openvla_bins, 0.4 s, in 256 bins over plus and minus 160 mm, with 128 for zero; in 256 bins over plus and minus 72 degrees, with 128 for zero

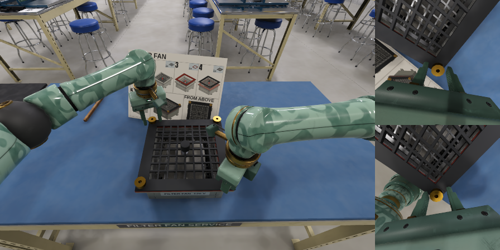R 114 150 444, 0 69 72, 60 -58 55, 44. L -129 -20 606, -1 69 72, -93 26 -26, 44. Base. Head 0 46. Camera 550, 0 -69 -72

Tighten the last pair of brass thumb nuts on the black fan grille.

128 128 127 128 65 62 103 128 128 127 128 65 62 102 128 128 128 128 128
